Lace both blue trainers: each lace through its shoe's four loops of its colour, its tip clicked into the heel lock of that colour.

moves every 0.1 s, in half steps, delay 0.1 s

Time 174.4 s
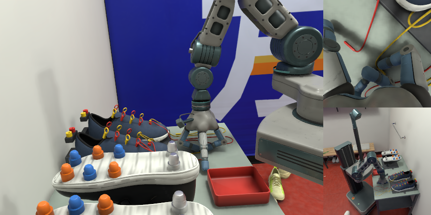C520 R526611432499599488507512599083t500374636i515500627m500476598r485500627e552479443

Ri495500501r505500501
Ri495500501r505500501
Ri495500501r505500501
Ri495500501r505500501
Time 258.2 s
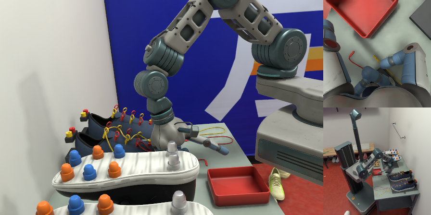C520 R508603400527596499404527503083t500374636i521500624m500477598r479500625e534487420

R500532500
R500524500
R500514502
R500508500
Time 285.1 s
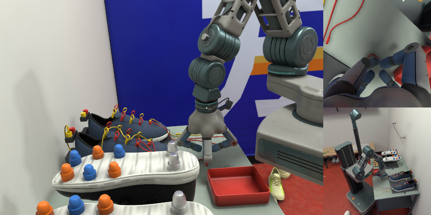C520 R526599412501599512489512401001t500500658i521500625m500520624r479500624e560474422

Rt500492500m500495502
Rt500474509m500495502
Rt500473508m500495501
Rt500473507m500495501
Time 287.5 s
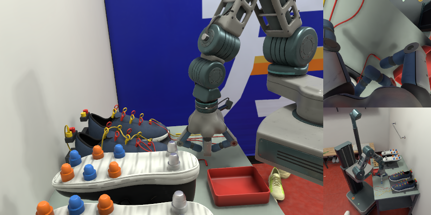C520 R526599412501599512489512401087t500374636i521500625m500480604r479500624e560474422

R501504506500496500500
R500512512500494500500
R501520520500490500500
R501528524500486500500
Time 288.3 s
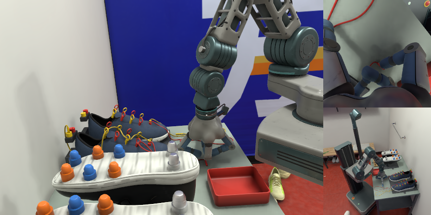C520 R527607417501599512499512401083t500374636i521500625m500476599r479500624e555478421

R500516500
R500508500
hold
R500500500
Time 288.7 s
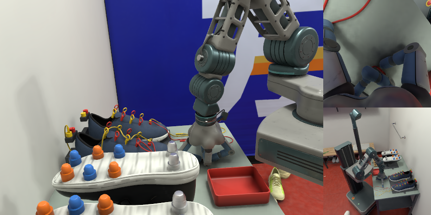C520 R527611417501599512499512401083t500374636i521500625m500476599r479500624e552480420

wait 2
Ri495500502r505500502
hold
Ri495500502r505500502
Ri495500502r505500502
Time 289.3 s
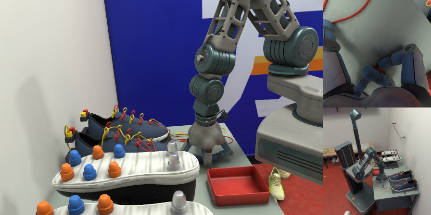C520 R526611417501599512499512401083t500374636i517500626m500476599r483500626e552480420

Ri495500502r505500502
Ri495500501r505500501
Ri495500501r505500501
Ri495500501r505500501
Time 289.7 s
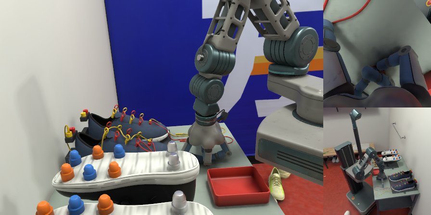C520 R526611417500599512499512401083t500374636i512500627m500476599r489500627e552480420

Ri495500501r505500501
Ri495500501r505500501
Ri494500500r506500500
hold
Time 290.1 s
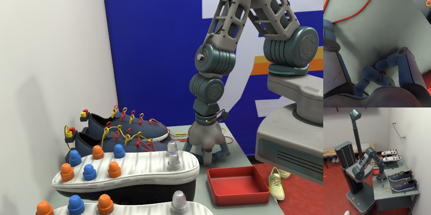C520 R526611417500599512499512401083t500374636i508500629m500476599r492500629e553480421

R500504500500502500500
R500500502500512498500
R500490500501528496500
R496474499501550494500
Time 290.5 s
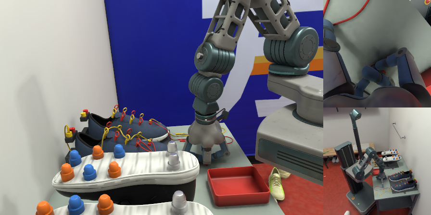C520 R526610417502599512493512401083t500374636i508500631m500476599r493500631e553480421

R487458494501570490500i494500495r505500496
R465446487499582490500i493500495
R446438481498588488500
R428434476495590489500
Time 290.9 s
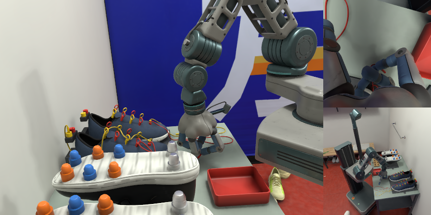C520 R522601415514599508445514418083t500374636i507500632m500476599r493500632e552477424

R419434473493588489500e470508528
R415434471491588491500
R413436472491590493500
R411440472489590494500
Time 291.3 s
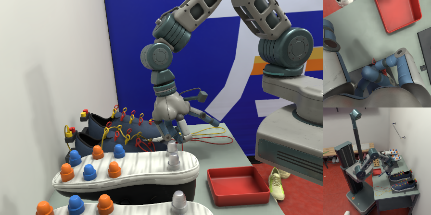C520 R505586409521597492407517468083t500374636i507500632m500476599r493500632e547478430

R411444472486590496500
R411450472486590498500
R411456474488590500500
R416470481488590502500
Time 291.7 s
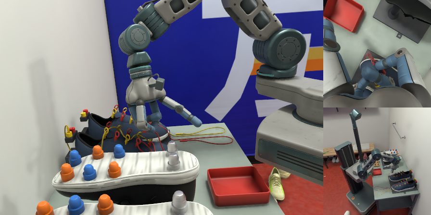C520 R487575402511596473407520531083t500374636i507500632m500476599r493500632e540478434

R423486490487588504500
R441508504489580507500
R459526517491568507500
R488532529495544505500
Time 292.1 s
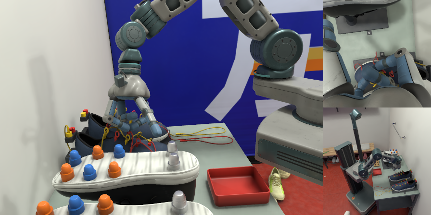C520 R471574401490593465441522577083t500374636i507500632m500476599r493500632e538477434

R509530536497522504500
R519526537499510504500e519506521
R522522535
R519516527
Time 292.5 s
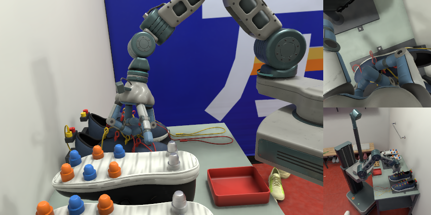C520 R473580408482592466454522586083t500374636i507500632m500476599r493500632e541477437

R510512517
R505506509
hold
R500500500
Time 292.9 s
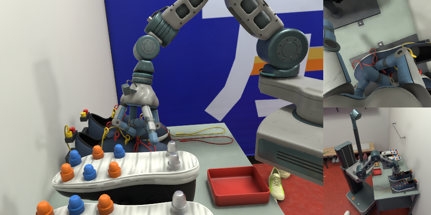C520 R475582411481592466453522586083t500374636i507500632m500476599r493500632e542478440

hold
hold
hold
hold
R499500506500496498500i496500497r503500497
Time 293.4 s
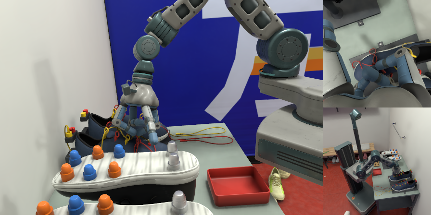C520 R475582411481592466453522586083t500374636i507500632m500476599r493500632e542478440

R496502514500492498500
R494504517500492498500
R491504519500494498500
R491502519500496498500
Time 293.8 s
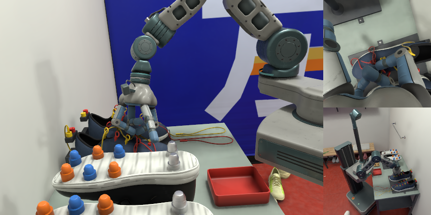C520 R474582414484593466450522583083t500374636i507500632m500476599r492500632e541479441

R492502517502498500500i497500498r502500498
R492500515507500505500
R494500513517502508500
R497500510528504514500
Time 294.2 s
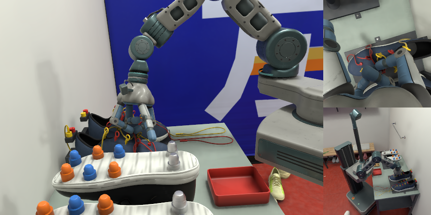C520 R472583418483594469448518584083t500374636i507500632m500476599r492500632e540480442

R495500507536504519500
R495500509534504517500
R494502511526502514500
R493506507519502511500
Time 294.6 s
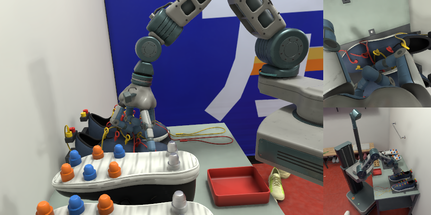C520 R470583420472595491450493586083t500374636i507500632m500476599r492500632e544476435

R496508501513502508500
R496508499510504503500i499500499
R498508500506502503500r502500498
hold
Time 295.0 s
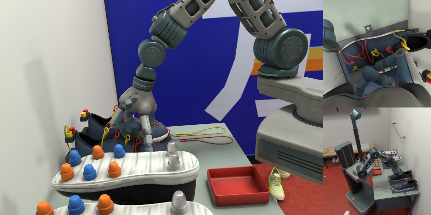C520 R469584421467594500452483586083t500374636i507500632m500476599r492500632e545475431

R500502500500500500500
Ri498500499
hold
Ri501500500r496500503
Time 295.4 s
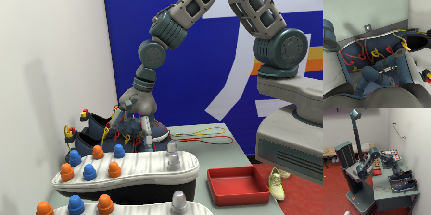C520 R469585421467594501452482586083t500374636i507500632m500476599r492500632e544475430

Ri501500500r498500500
Ri500500501
Ri500500501r496500503
Rr496500503
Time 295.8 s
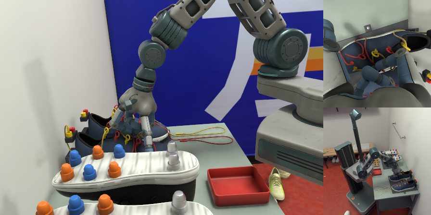C520 R469585421467594501452482586083t500374636i507500632m500476599r491500631e544475430

hold
Rr496500503
Ri500500499
hold
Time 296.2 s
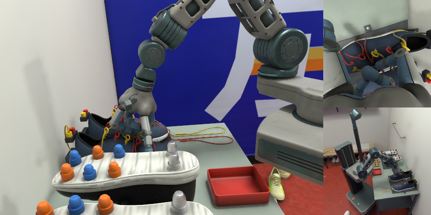C520 R469584421467594501452482586083t500374636i507500633m500476599r490500632e544475430

Rr496500503
hold
hold
hold
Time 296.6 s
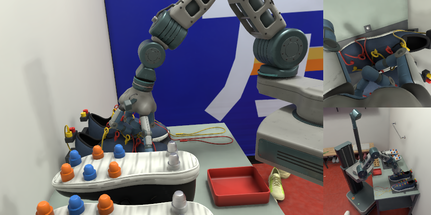C520 R469584421467594501452482586083t500374636i507500632m500476599r489500632e544475430

hold
Rr489500507
R500502498
R501496496
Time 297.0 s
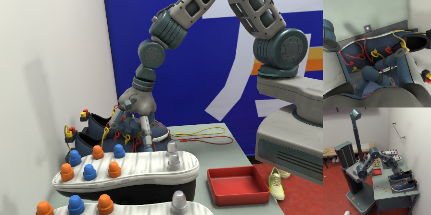C520 R469584421466594501452482586083t500374636i507500632m500476599r488500633e544475430

R504492497r489500507
R512480500495498505500r489500507
R519470507488494513500r489500506
R524462519474488527500r488500506
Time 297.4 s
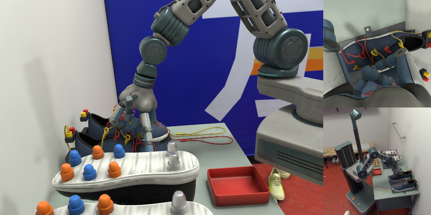C520 R470581420464593498451483586083t500374636i507500632m500476599r478500639e547474431

R526462530463484537500r488500505
R523470539454482544500r488500505
R517480541454482546500r489500504
R507490535461486537500r492500503
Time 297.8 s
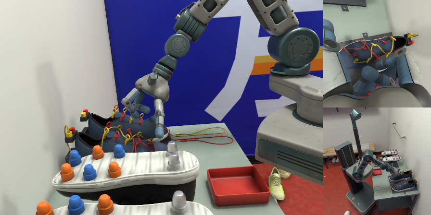C520 R474574426443576470445492583083t500374636i507500632m500476599r464500646e560472444

R503496527473492525500r495500503
R500500514486496514500r497500503
Rr497500503
Rr497500503
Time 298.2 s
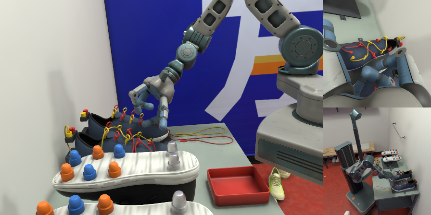C520 R475573430434561456442496581083t500374636i507500632m500476599r457500649e560478457

Rr496500503
Rt500517514i510500495m500510510r512500490
Rt500558530i513500493m500535523r523500477
Rt500599527m500538523
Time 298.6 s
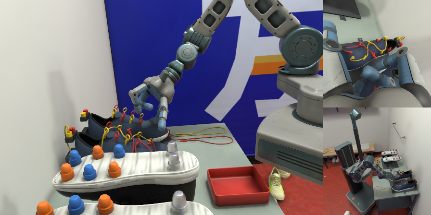C520 R475573430434560455442497581079t500384644i512500629m500481604r461500647e560479457

Rt500603507m500530516
Rm500514505
Rt500531491m500506501r503500495
Rt500511495m500506501r502500495
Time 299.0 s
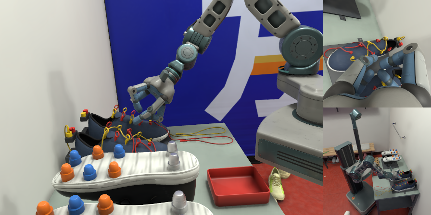C520 R475573430434560455442497581003t500493661i520500625m500515623r477500629e560479457

Rr502500496
Rm500504501
Rt500492501m500495502
Rm500495502
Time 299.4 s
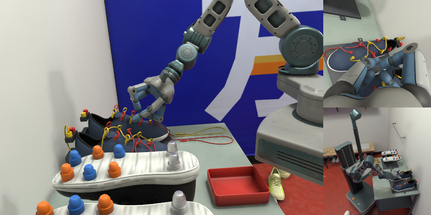C520 R475573430434560455442497581002t500499657i520500625m500520624r479500624e560479457

Rt500491500m500495502
Rt500473509m500495502
Rt500473508m500495501
Rt500473507m500495501
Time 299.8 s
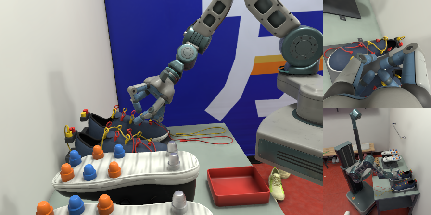C520 R475573430434560455442497581017t500478664i520500625m500513627r479500624e560479457

Rt500472503m500494500
Rt500472501m500494499
Rt500472498m500493497
Rt500474496m500493496
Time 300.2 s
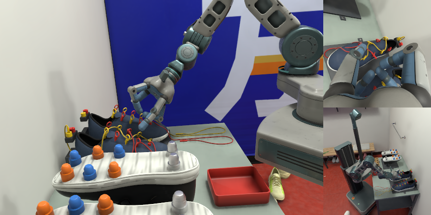C520 R475573430434560455442497581045t500442668i520500625m500507627r479500624e560479457

Rt500476494m500493496
Rt500478493m500493496
Rt500481493m500494495
Rt500488494m500494500
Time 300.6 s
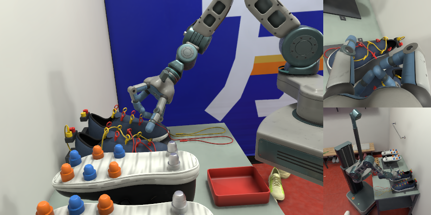C520 R475573430434560455442497581067t500412661i520500625m500498622r479500624e560479457

Rt500487493m500494495
Rt500486492m500494494
Rt500481488m500494492
Rt500484488m500494493
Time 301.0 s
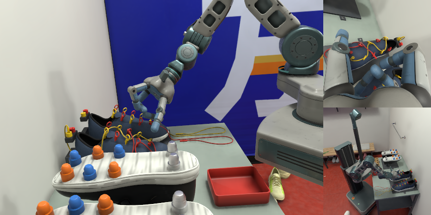C520 R475573430434560455442497581078t500394652i520500625m500491617r479500624e560479457

Rt500487489m500494494
Rt500488490m500495494
Rt500492493m500495494
Rm500495494
